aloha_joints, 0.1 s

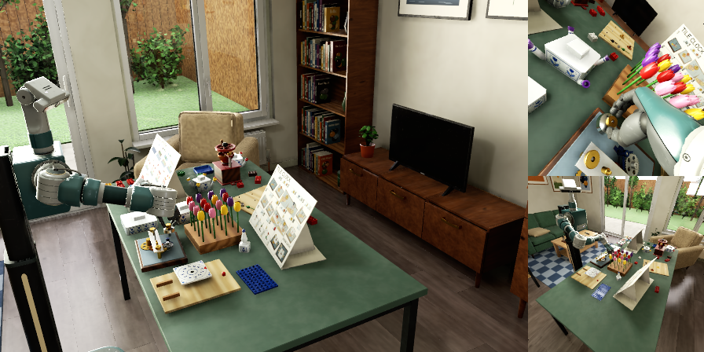R joints 75 19 -104 111 32 -79 97, 464 85 846, -1 2 -100, 99 12 -1, 25, tips 15 27 124, 23 67 125, 6 67 126, -10 40 65, -21 39 59. Torso joints 705. Base. Camera 90 -1713 1787, 39 84 -38, 90 -43 -4
[1.303, 0.328, -1.811, 1.934, 0.560, -1.385, 1.691, 0.26, 0.015, 0.027, 0.124, 0.023, 0.067, 0.125, 0.006, 0.067, 0.126, -0.010, 0.040, 0.065, -0.021, 0.039, 0.059, 0.705, 0.000, 0.000, 0.000]

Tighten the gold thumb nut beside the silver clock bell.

[1.301, 0.326, -1.812, 1.939, 0.557, -1.390, 1.695, 0.26, 0.015, 0.027, 0.125, 0.023, 0.066, 0.125, 0.006, 0.067, 0.126, -0.010, 0.040, 0.065, -0.021, 0.039, 0.059, 0.705, 0.000, 0.000, 0.000]
